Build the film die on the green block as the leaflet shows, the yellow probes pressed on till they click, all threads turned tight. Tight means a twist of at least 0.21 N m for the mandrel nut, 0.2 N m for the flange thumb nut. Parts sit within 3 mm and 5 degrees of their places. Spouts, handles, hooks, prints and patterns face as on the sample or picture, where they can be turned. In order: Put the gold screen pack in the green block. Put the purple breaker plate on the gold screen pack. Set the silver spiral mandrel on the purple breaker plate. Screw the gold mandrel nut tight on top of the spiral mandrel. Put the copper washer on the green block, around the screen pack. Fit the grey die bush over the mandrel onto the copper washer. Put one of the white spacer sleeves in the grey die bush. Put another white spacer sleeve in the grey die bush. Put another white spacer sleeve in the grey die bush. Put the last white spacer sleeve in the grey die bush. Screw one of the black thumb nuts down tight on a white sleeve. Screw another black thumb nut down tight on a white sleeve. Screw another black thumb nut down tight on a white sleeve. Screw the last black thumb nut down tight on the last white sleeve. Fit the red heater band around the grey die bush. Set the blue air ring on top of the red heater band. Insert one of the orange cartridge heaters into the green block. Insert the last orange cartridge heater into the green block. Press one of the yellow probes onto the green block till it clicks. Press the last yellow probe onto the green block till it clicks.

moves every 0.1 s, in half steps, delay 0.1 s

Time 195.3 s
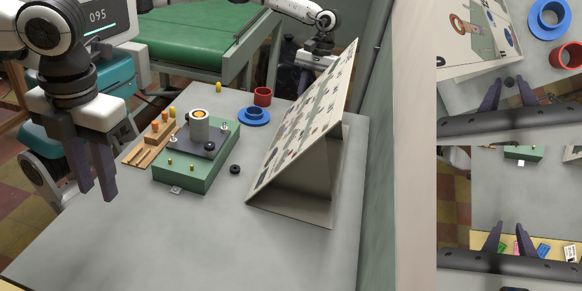C538 R452601349500600500591500460035e377536353 L572644484489598483417500556037e518566537

hold
L500494500
L497476501
L489454503500498500500
L462442505500488500500
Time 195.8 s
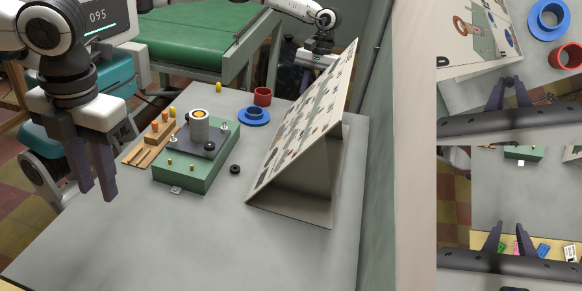C538 R452601349500600500591500459035e377536353 L572641484489598483417500556024e518563539

L434444508500480500500
L413458512501474503500
L402474514501470503500
L397482514501470503500
L396482513499468502500e461500570
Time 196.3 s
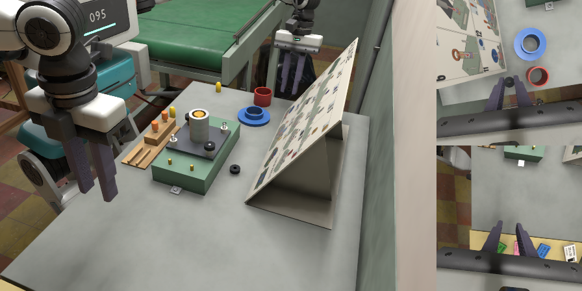C538 R452601349500600500591500459035e377536353 L549629487494598482406501534024e509559561

L396480504501466503500e465498556
L398480493501466503500e474498538
L405480479501464503500
L413480462501462503500
L427478443501464503500
